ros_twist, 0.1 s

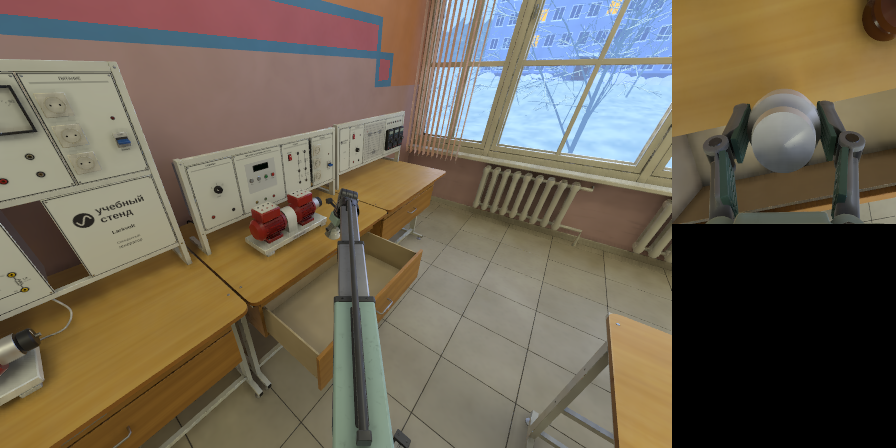R 681 -642 422, 41 -7 -91, -18 -98 0, 56. Camera 14 102 1064, 56 -65 -52, -75 -66 0

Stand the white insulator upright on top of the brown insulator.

twist: {linear: {x: 0.047, y: -0.025, z: 0.029}, angular: {x: 0.00, y: 0.00, z: 0.00}}
gripper: {position: 0.046}
